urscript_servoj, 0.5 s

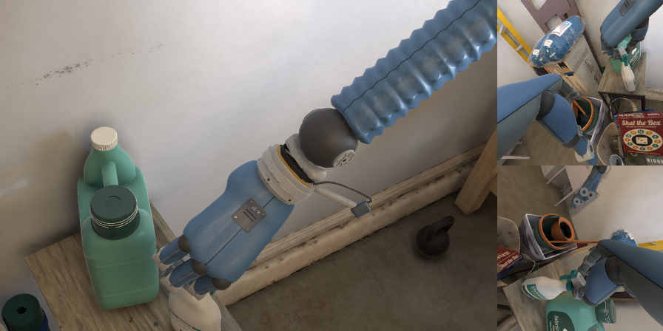R joints 131 0 27 85 -34 -6 -35, 839 0 922, 46 -19 -87, 38 92 0, 18, tips 27 54 197, 37 97 200, 8 98 199, -22 92 194. L joints 157 2 -1 121 -7 1 5, 648 279 944, 0 0 -100, -100 0 0, 154, tips 26 17 196, 37 -167 198, 7 -168 200, -22 -169 194. Torso joints 148. Camera 726 486 1749, 6 -65 -75, -98 -19 8
servoj([2.2892, -0.0030, 0.4662, 1.4892, -0.5892, -0.0961, -0.6107]) # right
rq_move(226) # right
set_thumb([0.027, 0.054, 0.197]) # right
set_index([0.037, 0.097, 0.200]) # right
set_middle([0.008, 0.098, 0.199]) # right
set_ring([-0.022, 0.092, 0.194]) # right
servoj([2.7447, 0.0274, -0.0186, 2.1135, -0.1197, 0.0208, 0.0862]) # left
rq_move(0) # left
set_thumb([0.026, 0.017, 0.196]) # left
set_index([0.037, -0.167, 0.198]) # left
set_middle([0.007, -0.168, 0.200]) # left
set_ring([-0.022, -0.169, 0.194]) # left
set_torso([0.148])

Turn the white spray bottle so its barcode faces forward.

servoj([2.0498, 0.3127, 0.8938, 1.3822, -0.7305, -0.4199, -1.1121]) # right
rq_move(251) # right
set_thumb([0.030, 0.086, 0.186]) # right
set_index([0.037, 0.077, 0.193]) # right
set_middle([0.008, 0.088, 0.195]) # right
servoj([2.7453, 0.0273, -0.0187, 2.1147, -0.1198, 0.0218, 0.0860]) # left
